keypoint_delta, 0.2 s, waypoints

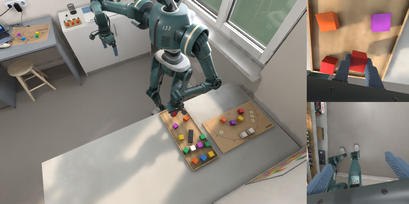R -308 695 880, 0 100 0, -72 0 70, 110. L 113 998 556, 0 100 0, -92 -1 -39, 29. Base. Camera 1050, -3 83 55, 100 3 0

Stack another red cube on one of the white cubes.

R500500500 L542480489509500502494500497 B500500500
